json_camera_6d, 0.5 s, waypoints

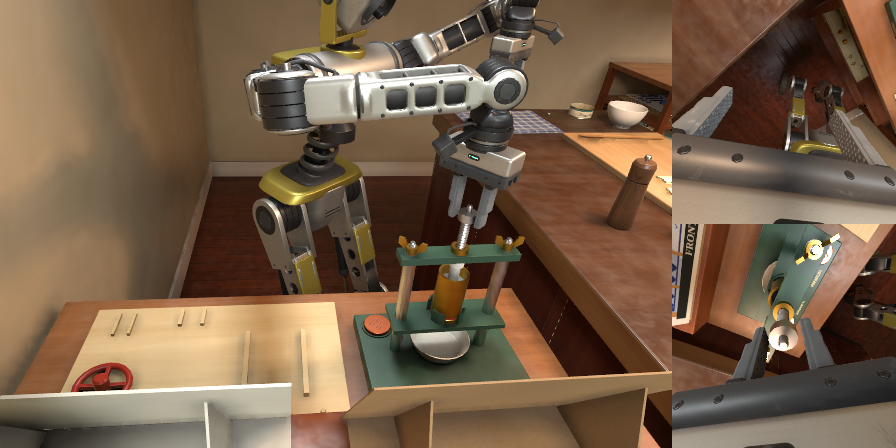R 212 -16 737, -5 84 54, -71 -41 57, 37. L 391 -315 1078, -5 84 53, -69 36 -63, 110. Base. Camera 703, 5 -84 -54
{"right": {"position": [0.212, -0.016, 0.737], "rotation": [-0.701, 0.353, -0.620, -0.711, -0.409, 0.571], "gripper": 0.037}, "left": {"position": [0.391, -0.315, 1.078], "rotation": [0.720, 0.401, -0.567, -0.693, 0.357, -0.627], "gripper": 0.110}, "base": [0.000, 0.000, 0.000]}

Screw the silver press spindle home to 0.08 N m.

{"right": {"position": [0.213, -0.016, 0.738], "rotation": [0.331, 0.521, -0.787, -0.942, 0.138, -0.305], "gripper": 0.037}, "left": {"position": [0.390, -0.315, 1.078], "rotation": [0.720, 0.401, -0.567, -0.692, 0.357, -0.627], "gripper": 0.110}, "base": [0.000, 0.000, 0.000]}
